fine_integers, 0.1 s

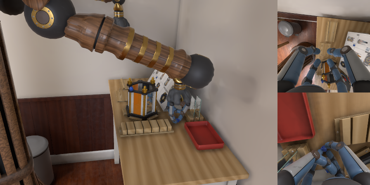R 706 -179 20, 1 -5 -100, -12 99 -5, 0, tips 0 34 120, 19 0 180, 0 25 179, -18 0 180. L 677 346 301, 0 -1 -100, 92 40 0, 39, tips 0 29 179, 29 0 179, 0 -29 179, -29 0 178. Camera -123 -893 694, 55 71 -44, 80 -60 3
70560,-17875,1955,-1913,31296,-794,0,0,3373,12020,1879,-21,17993,10,2502,17912,-1820,-5,17997,67719,34625,30083,17177,26225,-47,3925,0,2938,17859,2941,-46,17863,-4,-2947,17864,-2918,44,17846

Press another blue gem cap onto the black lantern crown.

70533,-17934,1726,-1913,31301,-839,0,0,3371,11964,1742,12,17898,9,2653,17996,-1653,-52,17941,67727,34597,30088,17183,26229,-38,3906,0,2955,17812,2971,-53,17816,-61,-2917,17827,-2986,34,17822
